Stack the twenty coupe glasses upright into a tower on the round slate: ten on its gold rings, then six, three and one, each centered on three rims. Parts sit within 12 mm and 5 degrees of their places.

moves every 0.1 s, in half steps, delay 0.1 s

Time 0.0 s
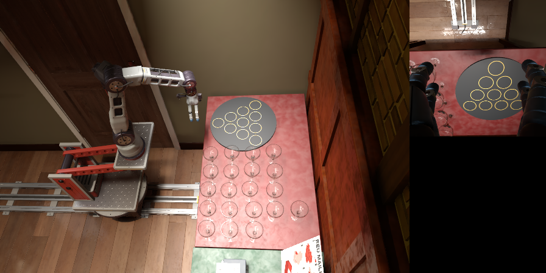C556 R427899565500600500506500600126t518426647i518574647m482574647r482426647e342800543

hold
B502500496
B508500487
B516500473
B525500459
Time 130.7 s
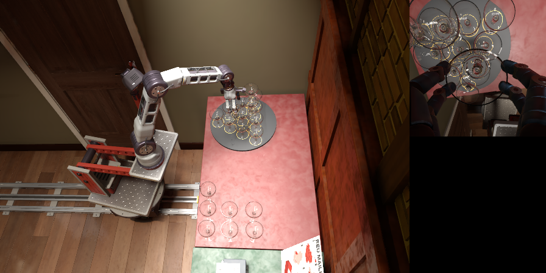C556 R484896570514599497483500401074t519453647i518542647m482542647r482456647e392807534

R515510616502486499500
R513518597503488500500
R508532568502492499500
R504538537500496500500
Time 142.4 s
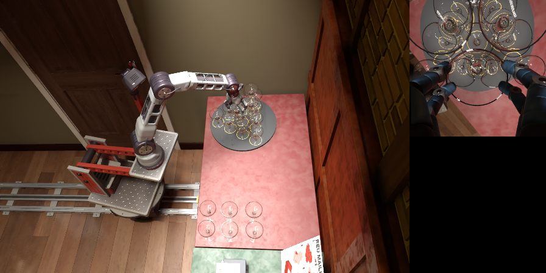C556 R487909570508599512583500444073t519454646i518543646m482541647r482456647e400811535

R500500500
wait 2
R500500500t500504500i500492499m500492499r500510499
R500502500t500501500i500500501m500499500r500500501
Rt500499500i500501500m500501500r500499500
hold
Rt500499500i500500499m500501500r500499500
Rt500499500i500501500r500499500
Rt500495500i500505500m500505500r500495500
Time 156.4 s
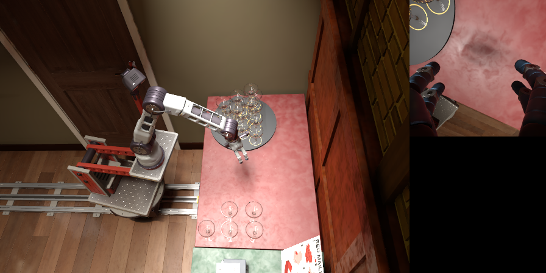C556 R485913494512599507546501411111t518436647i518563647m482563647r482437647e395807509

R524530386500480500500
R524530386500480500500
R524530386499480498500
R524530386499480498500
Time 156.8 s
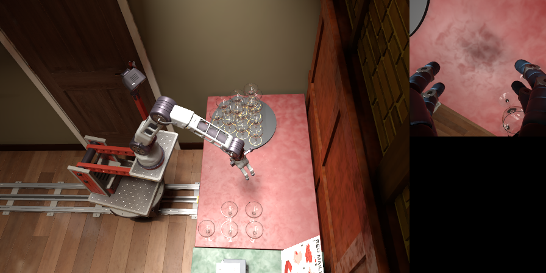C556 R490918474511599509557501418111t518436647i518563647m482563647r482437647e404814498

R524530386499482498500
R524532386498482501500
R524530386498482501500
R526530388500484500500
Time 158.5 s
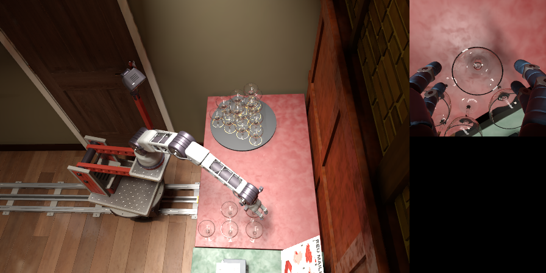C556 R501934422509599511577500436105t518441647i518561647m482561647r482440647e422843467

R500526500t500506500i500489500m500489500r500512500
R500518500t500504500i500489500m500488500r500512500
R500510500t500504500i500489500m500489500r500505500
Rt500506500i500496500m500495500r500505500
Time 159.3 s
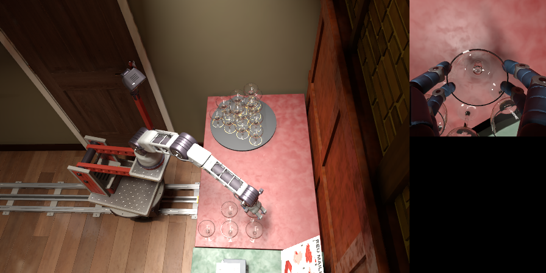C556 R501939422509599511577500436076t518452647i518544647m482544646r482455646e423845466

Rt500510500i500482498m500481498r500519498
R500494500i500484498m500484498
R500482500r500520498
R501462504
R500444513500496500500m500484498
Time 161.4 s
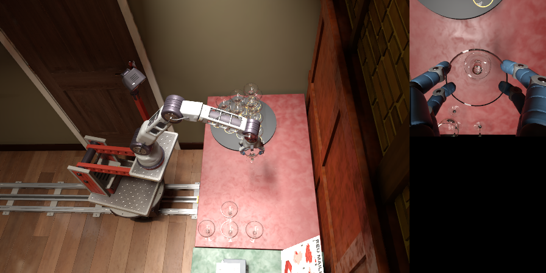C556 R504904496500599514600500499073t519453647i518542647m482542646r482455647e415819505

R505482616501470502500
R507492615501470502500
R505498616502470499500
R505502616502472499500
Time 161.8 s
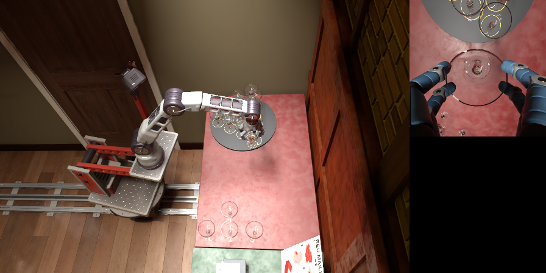C556 R505900517497599513598501517073t519453647i518542647m482542646r482455647e415819515

R505508616502474499500
R505510616500476500500
R505510606500480500500
R503510587501486502500
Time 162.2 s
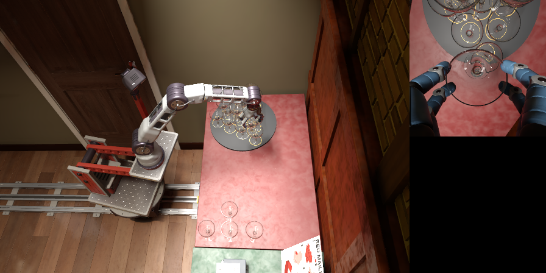C556 R506901543495599512593500538073t519453647i518542647m482542646r482455647e418821525

R502512557
R502518532
R502514512502498499500
R500508503
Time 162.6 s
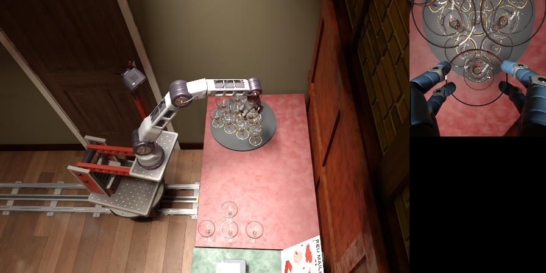C556 R507904556493599512590501544073t519453647i518542647m482542646r482455647e420824531

hold
hold
R500510503
R499518506
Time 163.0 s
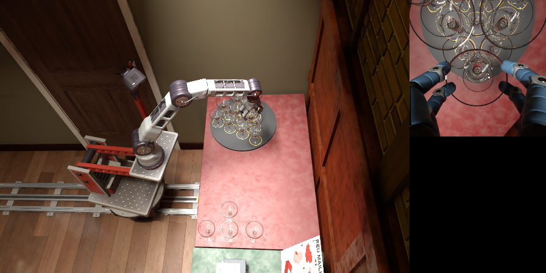C556 R507905557494599513590500544073t519453647i518542647m482542646r482455647e420824531

R499520506
R500514503
hold
hold
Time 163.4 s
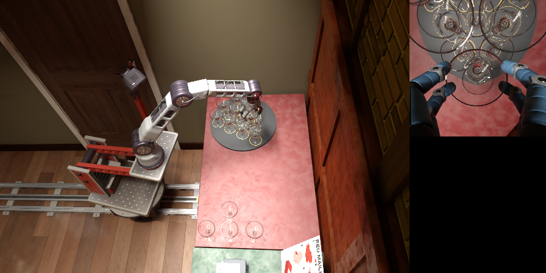C556 R507909557494599513590500544073t519453647i518542647m482542646r482455647e421825531

hold
R500504500t500507500i500488499m500488499r500514499
Rt500502500i500496500m500496500r500505500
Rt500499500i500501500m500501500r500499500
hold
Rt500499500r500499500
Rt500499500i500501500m500501500r500499500
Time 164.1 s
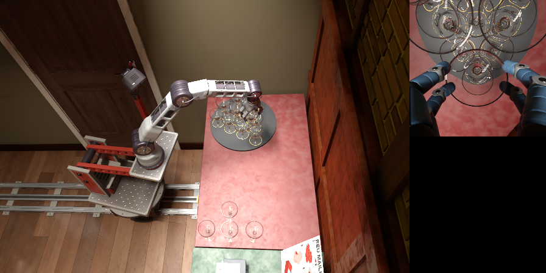C556 R507909558494599513590500544076t519452647i518544647m482544646r482454646e421825532

Rt500497500i500503500m500503500r500497500
Rt500494500i500509500m500509500r500494500
Rt500491500i500512500m500512500r500491500
R500500497500502500500t500489500i500513500m500513500r500489500
R503502488500504500500t500489500i500512500m500512500r500488500
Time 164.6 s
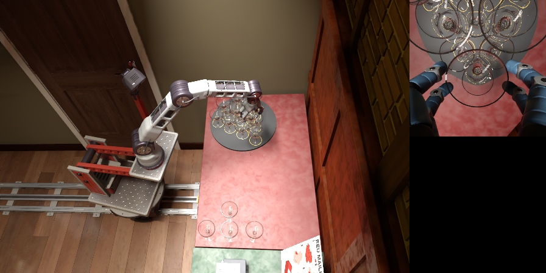C556 R507910558494599513590500544089t519446647i518551647m482551647r482449647e421825532

R503504472500508500500m500509500
R507506448501514502500t500498500i500505500
R511508427501520502500
R515512404503528500500
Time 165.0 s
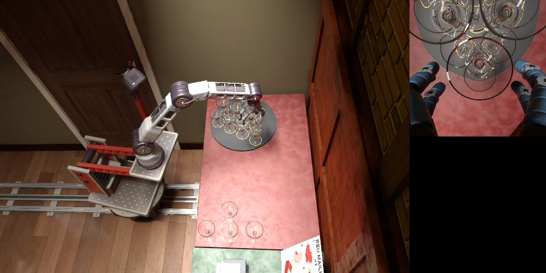C556 R508910552494599513592500540111t519435647i518563647m482563647r482437647e421825529

R515514391503536500500
R518514384506540501500
R516516388504542502500
R513514390503542500500
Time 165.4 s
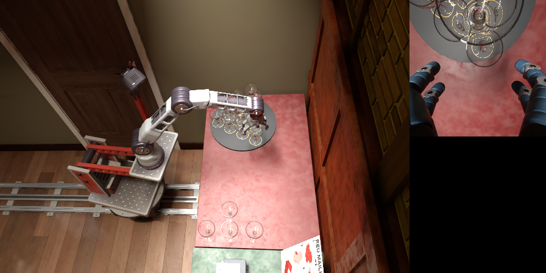C556 R511913532497598517598500517111t519436647i518563647m482564647r482437647e422825519

R509512396503542500500
R506512398504540499500
R503512401504540499500
R497512403503542498500
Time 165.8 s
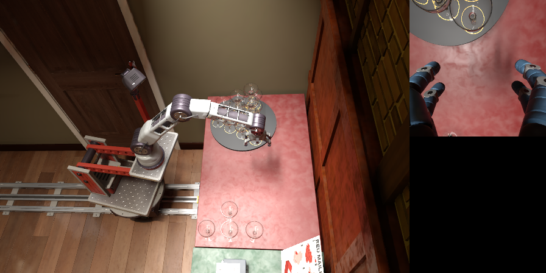C556 R513916510502598520599500488111t519436647i518563647m482564647r482437647e423826509

R494512405503542498500
R491512408503542498500
R489512409504540499500
R486510409503540498500
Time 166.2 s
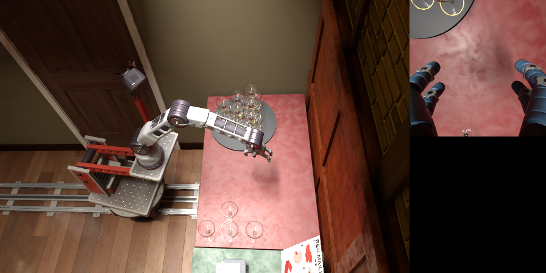C556 R512918491510597522592500460111t519436647i518564647m482564647r482437647e420825500

R486512409503542498500
R486510409503542498500
R487512410503540498500
R487512410502540496500
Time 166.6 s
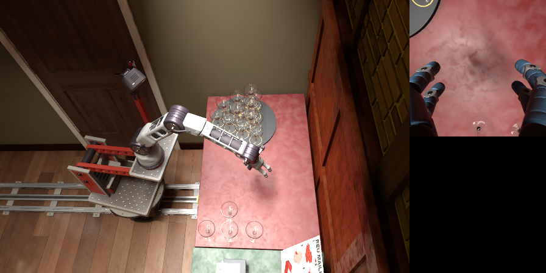C556 R510920473517596521577500436111t519436647i518564647m482564647r482437647e418825491

R486512412502542496500
R486512409502542496500
R487512406502542496500
R485512404502540496500
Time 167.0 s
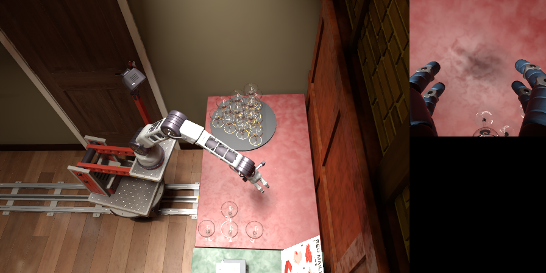C556 R507923454525595517555500417111t519436647i518564647m482564647r482437647e415826484

R487512403500540497500
R486514402500542497500
R486516399499542496500
R485514394501542494500
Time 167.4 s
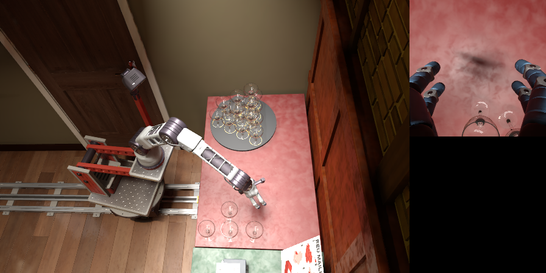C556 R505925435531595510529501404111t519436647i518564647m482564647r482437647e413828476

R485514392499540496500
R484516387499540496500
R484512390499536496500
R485512404499530496500
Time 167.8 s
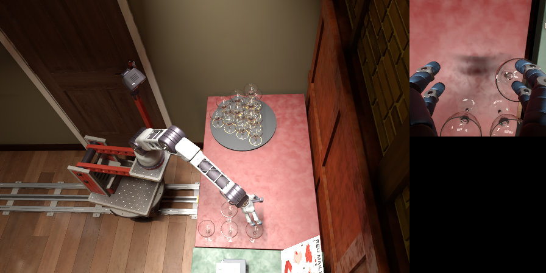C556 R502928413535594501501500400111t519436647i518564647m482564647r482437647e412833467

R490510426498522497500
R494508451499514498500
R495506468499508498500
R499500486
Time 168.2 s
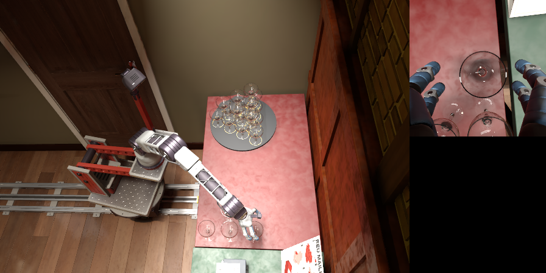C556 R499930397537593495485500401111t519436647i518564647m482564647r482437647e412838460

hold
hold
R500500500
Rt500501500i500501500
R498510501t500505500i500497500m500497500r500504500
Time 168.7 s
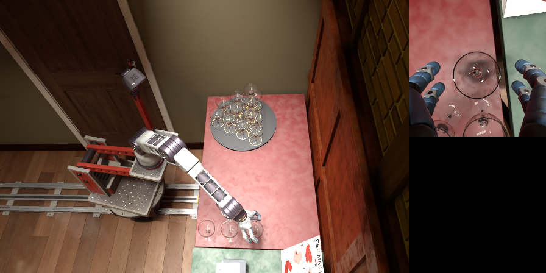C556 R499930395537593494483500401111t519436647i518564647m482564647r482437647e412839459

R500526503t500508500i500494500m500493500r500507500
R500538503t500510500i500490500m500490500r500510500
R500542503t500509500i500489500m500489500r500511500
R498536501i500489500m500489500r500512500
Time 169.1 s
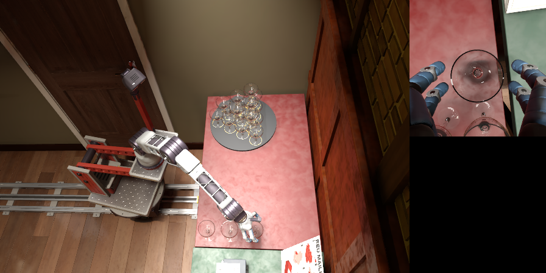C556 R499935395537593494483500401095t519445647i518557647m482556647r482445647e413840459

R498528501t500504500i500489500m500488500r500512500
R500516500t500504500i500489500m500489500r500505500
Rt500506500i500496500m500495500r500505500
Rt500507500i500501500m500496500r500504500
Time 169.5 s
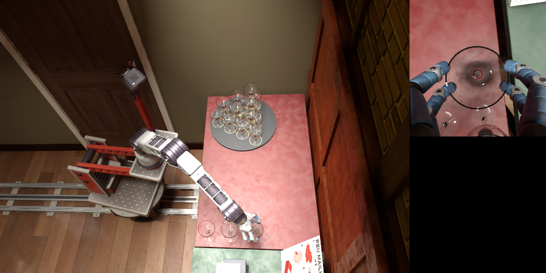C556 R499940395537593494483500401078t519451647i518545647m482543647r482456647e414842458

Rt500499500i500496500m500496500r500505500
Rt500503500i500487499m500488499r500511499
Rt500507500i500479498m500481498r500517498
Rt500510500
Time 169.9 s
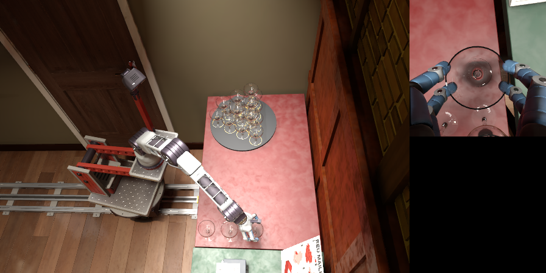C556 R499940395537593494483500401076t519452647i518544647m482542647r482457647e414842458

R500498500i500483498r500518498
R500488500m500484498
R500472503
R502450509
R500434523500498500500
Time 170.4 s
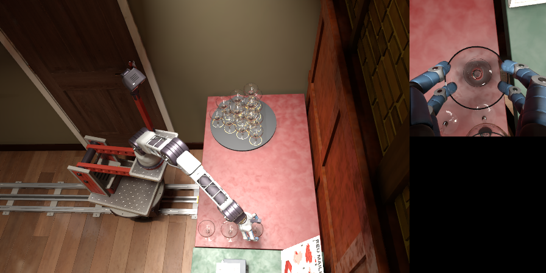C556 R499938395537593494483500401075t519452647i518543647m482541647r482457647e413841458

R502432554500494500500
R500438584500488500500
R501444601501486502500
R501446604501486502500
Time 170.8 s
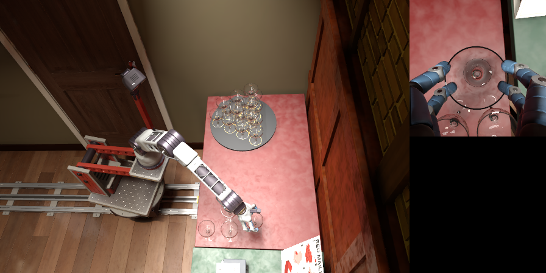C556 R499926405538593495487500401075t519452647i518543647m482541647r482457647e410832466

R502450606500486500500
R501450607500484500500
R501452607500484500500
R501452607501482502500
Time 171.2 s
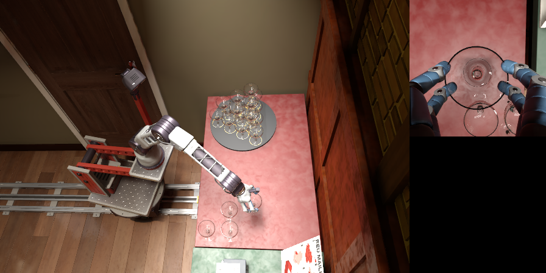C556 R499916426538593498497499400075t519452647i518543647m482541647r482457647e405821478

R501452607501482502500
R502452606501482502500
R502452606502482499500
R502454606502482499500
